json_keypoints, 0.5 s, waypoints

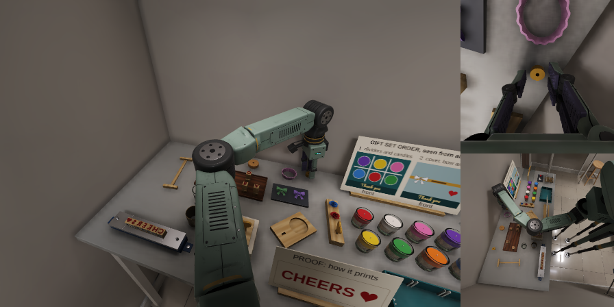R 844 -85 30, 7 -15 -99, 92 39 0, 35. Base. Camera 237 28 539, 74 26 -62, 33 -94 0
{"arm": {"points": [835.9, -66.9, 148.3, 818.5, -96.1, 29.9, 869.4, -74.8, 30.1]}, "base": [0.0, 0.0, 0.000]}

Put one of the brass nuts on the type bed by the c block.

{"arm": {"points": [835.9, -66.8, 141.6, 826.0, -92.9, 23.3, 862.2, -77.8, 23.4]}, "base": [-0.2, 0.0, 0.000]}
